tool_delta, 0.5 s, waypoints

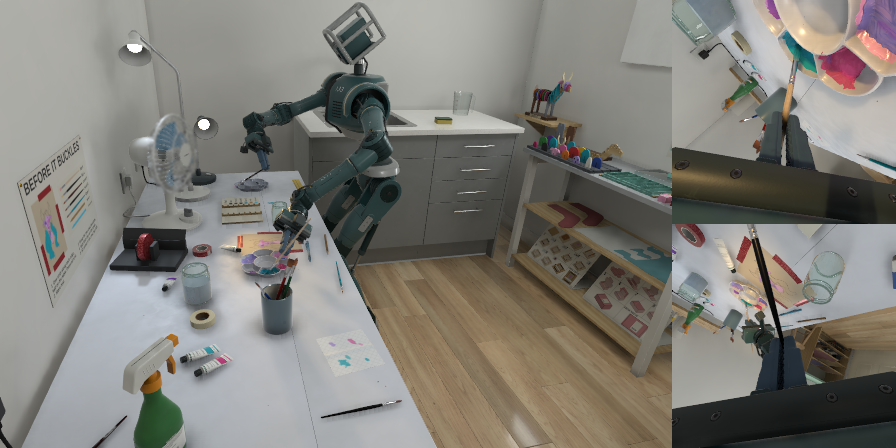R -245 480 1542, 32 63 -71, 48 53 69, 3. L -129 604 1126, -17 39 -90, 80 59 11, 7. Base. Camera 685, 1 42 91, 100 -3 0

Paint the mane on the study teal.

R500500501500500500497 L491484470499500501493 B500500500
